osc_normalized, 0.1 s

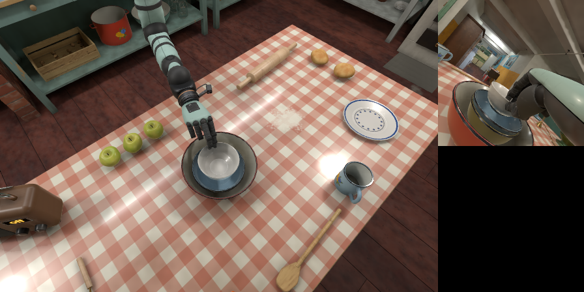R 535 -162 112, 64 -20 -74, 71 -22 67, 0, tips 15 42 123, 21 56 126, 5 57 125, -12 43 56, -28 40 51. Base. Camera 841 -397 717, -40 35 -85, 66 75 0

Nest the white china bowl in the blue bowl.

[0.003, -0.001, -0.039, 0.034, 0.098, -0.001, 0.99, 0.000, 0.000, 0.000, 0.000, 0.000, 0.000, 0.000, 0.000, 0.000, 0.000, 0.000, 0.000, 0.000, 0.000, 0.000, 0.000, 0.000, 0.000]
